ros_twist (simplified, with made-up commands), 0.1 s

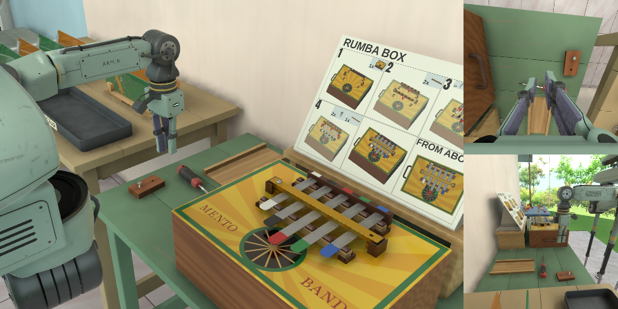R 649 356 183, 0 -1 -100, -8 100 -1, 16. Base. Camera 105 -510 737, 57 66 -50, 75 -66 0

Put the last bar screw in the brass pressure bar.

twist: {linear: {x: -0.017, y: 0.077, z: -0.048}, angular: {x: 0.06, y: 0.04, z: 1.18}}
gripper: {position: 0.016}
cmd_vel: {linear: {x: 0.000, y: 0.000}, angular: {z: 0.00}}
